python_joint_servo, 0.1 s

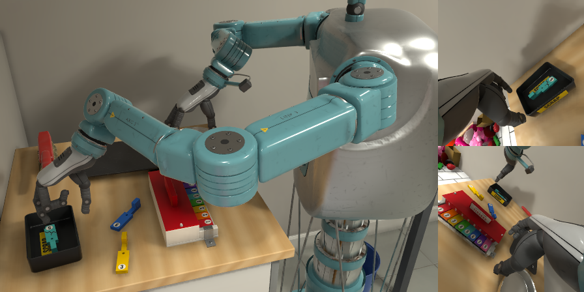R joints 87 14 -82 118 48 -91 76, 409 45 135, 0 0 -100, 91 41 0, 74, tips 15 2 125, 23 91 126, 7 92 125. L joints 86 46 -81 86 45 -85 72, 608 347 112, -4 11 -99, -84 -55 -3, 38, tips 15 -10 124, 15 -83 125, 6 -43 73. Torso joints 330. Base. Camera 233 975 641, 10 -86 -49, -99 -12 0
right.servo_j([1.515, 0.247, -1.437, 2.067, 0.842, -1.582, 1.321])
right.gripper.move(0.074)
right.move_thumb(0.015, 0.002, 0.125)
right.move_index(0.023, 0.091, 0.126)
right.move_middle(0.007, 0.092, 0.125)
left.servo_j([1.508, 0.798, -1.410, 1.499, 0.777, -1.492, 1.251])
left.gripper.move(0.038)
left.move_thumb(0.015, -0.010, 0.124)
left.move_index(0.015, -0.083, 0.125)
left.move_middle(0.006, -0.043, 0.073)
torso.move(0.330)
base.move(0.000, 0.000, 0.000)

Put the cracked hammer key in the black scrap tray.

right.servo_j([1.515, 0.247, -1.437, 2.066, 0.842, -1.582, 1.321])
right.gripper.move(0.075)
right.move_index(0.023, 0.092, 0.126)
left.servo_j([1.544, 0.873, -1.412, 1.659, 0.816, -1.576, 1.298])
left.gripper.move(0.040)
left.move_thumb(0.015, -0.009, 0.124)
left.move_index(0.015, -0.084, 0.125)
